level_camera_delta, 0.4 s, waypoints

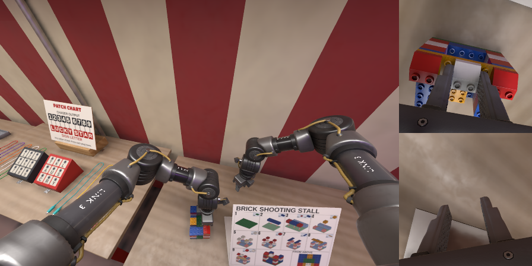R 225 692 365, 0 100 0, 84 0 54, 38. L 32 730 229, 0 100 0, 2 0 -100, 30. Base. Head -6 40. Camera 825, 0 65 76, 100 0 0

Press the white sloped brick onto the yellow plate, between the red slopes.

R500500500 L500501500500500500515 B500500500
